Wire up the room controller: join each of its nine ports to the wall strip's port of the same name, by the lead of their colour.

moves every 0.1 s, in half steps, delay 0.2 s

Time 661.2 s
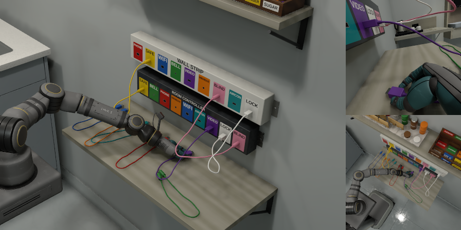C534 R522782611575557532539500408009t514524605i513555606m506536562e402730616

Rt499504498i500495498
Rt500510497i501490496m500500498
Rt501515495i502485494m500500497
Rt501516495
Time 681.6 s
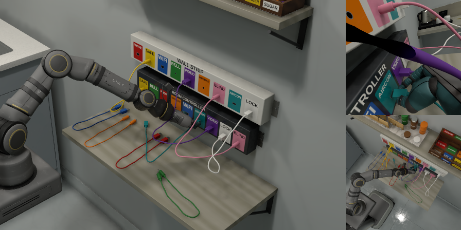C534 R530749615559552562563518425001t506530602i513550605m505538553e416686597

R507504529512508491500
R506502527
hold
hold
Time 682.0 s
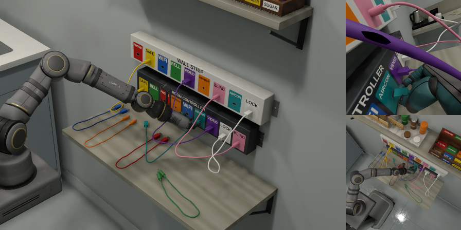C534 R530749615567544560557521421000t504533601i513552605m505538553e412692603

R502506516501496487500t512528485
R498508509501494475500t512526487i508464479e470562548
R497508505501492469500t511525488i507465480e464586557
R498504502503492467500e467598553
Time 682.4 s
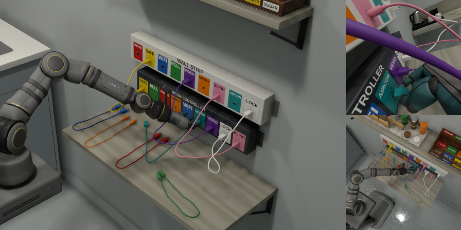C534 R529750615568541560558520421000t505533601i513552606m505538553e411693605

R500502500503492467500t509525488i507467481e476598540
R502502502503492467500t508525488i506467482e484590528
R504500501503494475500
Rt507525488
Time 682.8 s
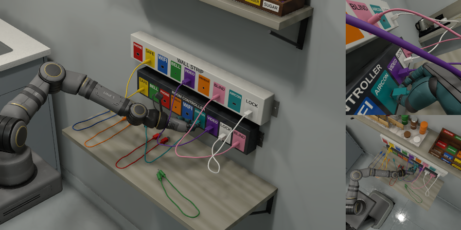C534 R529750615572527564564509424001t507531602i513552606m505538553e406708613

R505498503
R505498503500498498500t506525488i506469483
hold
hold
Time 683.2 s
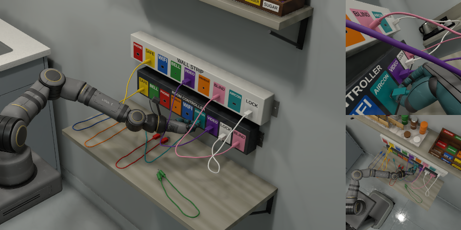C534 R529750615573521565566505425002t508531602i513552606m505538553e405715615

hold
hold
Rt505524488
hold
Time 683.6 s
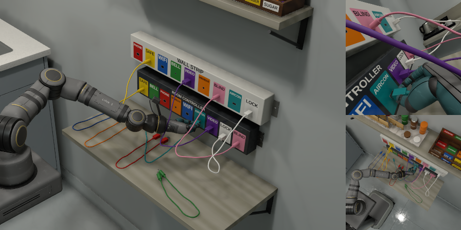C534 R529750615572522566566505425001t508531602i513552606m505538553e405715615

Rt505524489i506469484
R503496505500502500500t504519492i505473487
R503494505500502502500t503516494i504477490
R504492507501504504500t503513495i504479491
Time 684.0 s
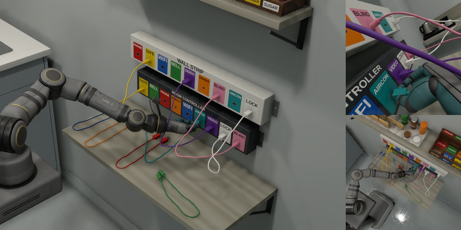C534 R529750615572522566566505425001t507531602i513552606m505538553e405715615

R504492507501504506500t502512496i503481492
Rt502511497i503482493
R504494507500502502500t502510498i503482494
Ri502483494
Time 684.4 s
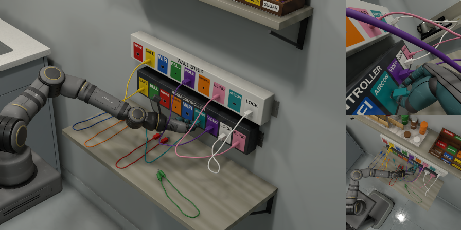C534 R529750615573524564564508423002t506530602i513552606m505538553e405712615

Rt503510497i503484494
hold
Rt502508498i503485495
R503498505497496497500t503506498i502487496
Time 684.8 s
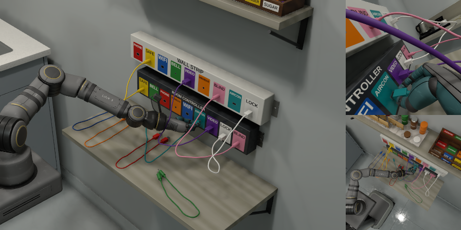C534 R529750615574524563563508423002t506530602i513552606m505538553e405711615

R503500503494494491500t503505499i502489497
R504500501491492488500t503504499i501490497
R502502502489490486500t503504499
R502500502491492488500i501491497
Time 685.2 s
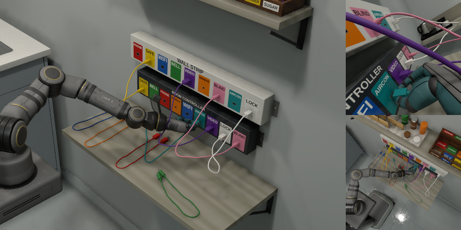C534 R529750615573524564565505424003t507529603i513552606m505538553e405712615

Rt503504499
hold
hold
R500498502t501504499i501493498
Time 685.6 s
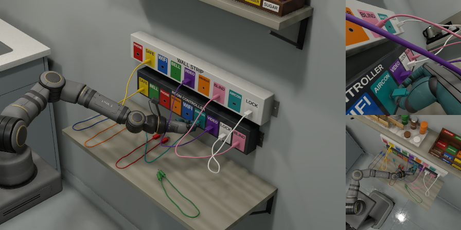C534 R529750615572523565567498426004t508528603i513552606m505538553e404718616

R500498502500500500500t501502500i501497499
Rt499500500i500501500
R500500500t500499500i500501500
R495502495503500497500t500498500i500501500
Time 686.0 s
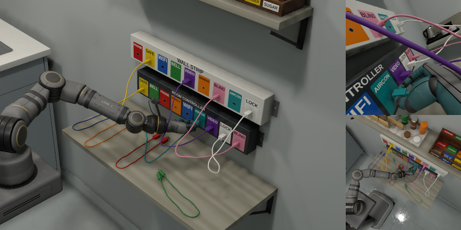C534 R529750615572523565567498426005t509527603i513552606m505538553e404718616

R489502488507498494500t500497500i500502500
R484502483508498492500t500496500i500503500
R484504481510498490500t500498500
R486504485515498486500i500502500
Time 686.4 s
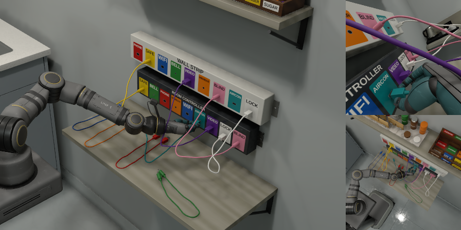C534 R528750614572520566568498427009t508525603i513555606m505538553e403719616

R491504488519496484500t502499501i500502500m500499504e494552501
R494506491522496481500t503498501m500498506e498558498
R494506493520496481500m500499507e497554497
R497504495515496486500t503498501m500500505
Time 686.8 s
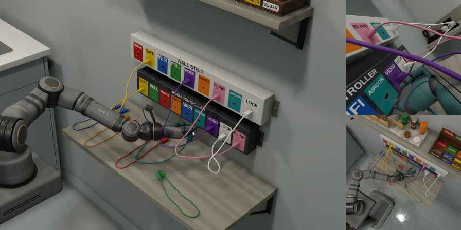C534 R525751611572508569569499428012t509523604i513558606m505537555e402724617

Rm500501504
R500500498m500500502
Rm500500502
hold
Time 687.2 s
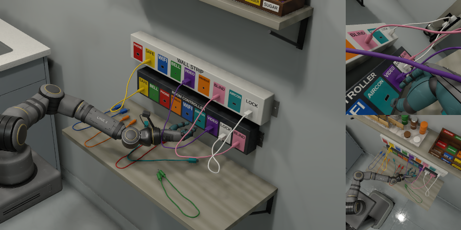C534 R525751611571497570570500429014t512521605i513559606m506537561e401731616

R500500500500502500500
R495508497497506503500
R488520492493512508500
R477534487487522515500
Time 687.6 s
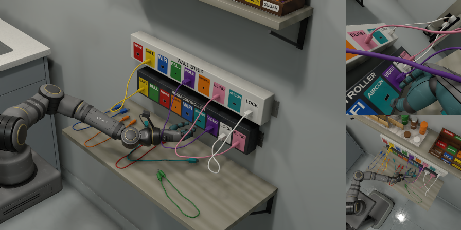C534 R525751611571497570570500428014t513521605i513559606m506536562e401731616

R469546482484532522500
R467552479481544527500
R465556481482550531500
R466556485485554534500e445604482
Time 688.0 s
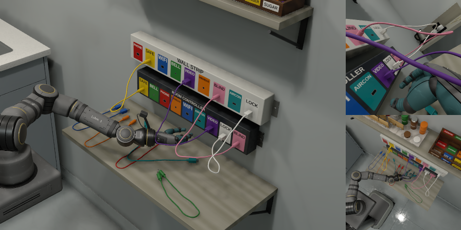C534 R521758608581509558559500419014t513521605i513559606m506536562e396732618

R469556489487556534500e471582480
R473548488490556531500e501542487
R477538489492554528500e522502497
R483530489495546524500e531482503
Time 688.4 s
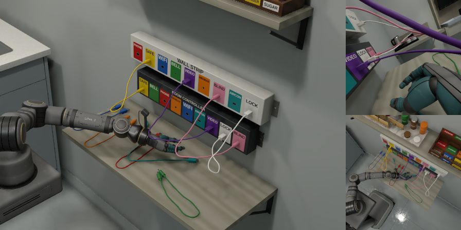C534 R515769604591531529530501405014t513521605i513559606m506536562e386746616

R488520494498534517500e530480504
R495510495498520509500
R499504496499508504500
hold
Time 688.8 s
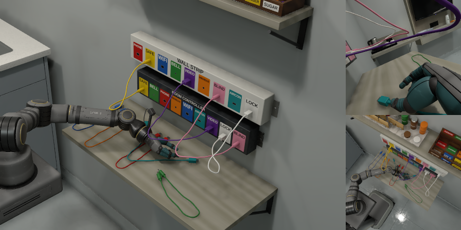C534 R512774602590543504504500400014t513521605i513559606m506536562e391745615

hold
hold
hold
R510502500500502500500
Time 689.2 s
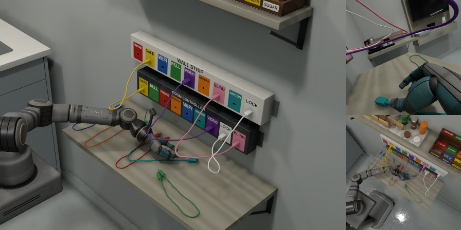C534 R512775602590544502502500400014t513521605i513559606m506536562e392745615

R523504501500504500500
R541508501500506500500
R556512502502508500500
R558524501
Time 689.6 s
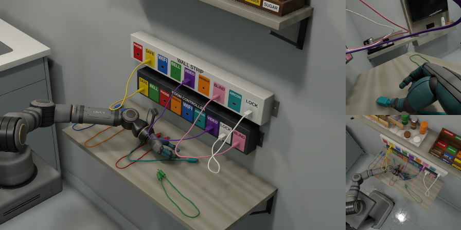C534 R514775602590544500501500400014t513521605i513559606m506536562e394745615

R553532500500504500500
R535536500500502500500
R518532500
R506520501
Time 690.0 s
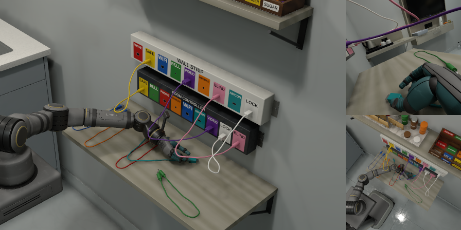C534 R524779602590544497497500400014t513521605i513559606m506536562e406746611

R502508500
hold
Rt499504500i499495500
Rt499506500i500493500
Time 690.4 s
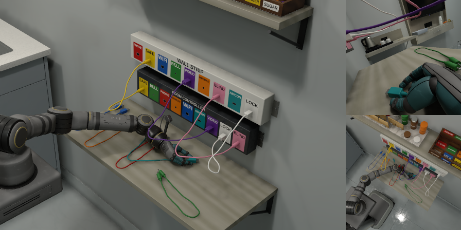C534 R525783602590543497496500400014t513521605i513558606m506536562e410748609

hold
R500504500500500502500t500506499i501491499
R500502500t499506499i500492499
Rt499502499i500496499
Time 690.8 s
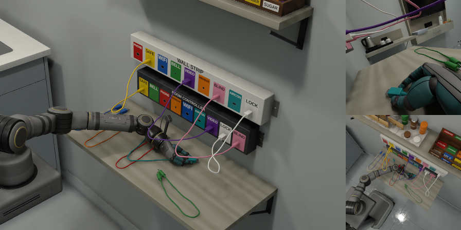C534 R525783602590543497496500400007t513525605i513553606m506536562e410748609

Rt500507498i501491497m500500499
Rt500513496i502486495m500500497
Rt501517494i503482493
Rm500500497
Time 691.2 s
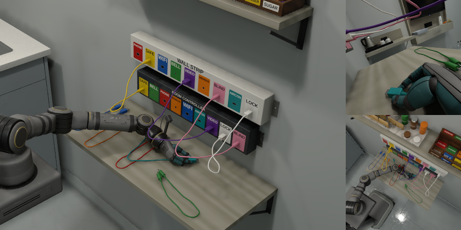C534 R525783602590544497496500400005t514526605i513551606m506536562e410747609

Rm500500497
Rt500516495
Rm500500497
hold
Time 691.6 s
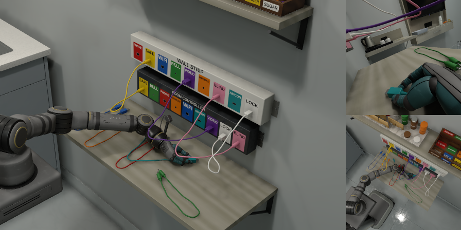C534 R525783602590544497496500400004t514527604i514550606m506537558e410748609

hold
R498488500500494500500m500500498
R492472502500484502500
R481450508500470502500t500512497i501488496m500500498
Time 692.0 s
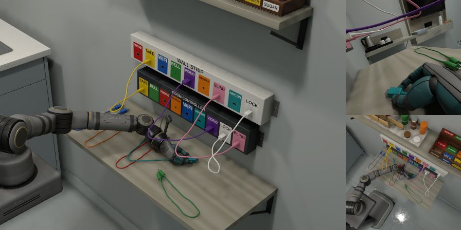C534 R525783602590544497496500400004t514527604i514550606m506537556e410747609

R474436512499458504500t501508498i500491497m500501498
R469426517498448502500m500501499
R469422517499442504500
R473420516497440505500
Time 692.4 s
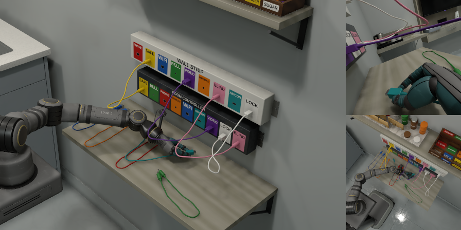C534 R522774605588546514516501401005t513526605i513550606m506537553e401743614

R481420515495440505500t501510497
R497422507497442503500t501511497i502489497
R513424501498446502500t501513496i502488496e572302408
R525436494500456500500t501514496i502486495e569360407
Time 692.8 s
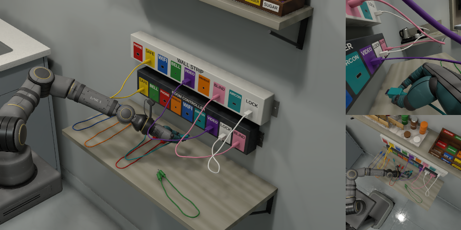C534 R517761608576549543550500413005t513526605i513550606m506538553e395715618

R528454490502470500500t502516495i503485494
R522476489502484500500t502517494i503483493m500500499
Rt501515495i502486495
Rt501510497i501491497
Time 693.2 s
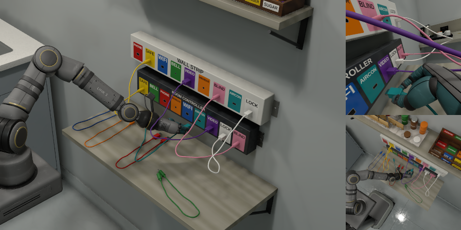C534 R520751608563549560569500428004t513527605i514550606m506538553e406688604

R502498498t501508498i501492498
Rt501509498m500500501
hold
hold
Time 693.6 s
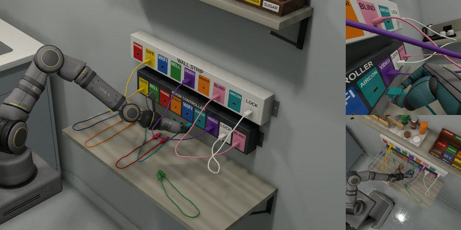C534 R521750607562549561570500429005t513526605i513550606m506538552e408685601

R512500508498502502500
R522498516495502505500
R528498523494504510500
R528496523494504510500
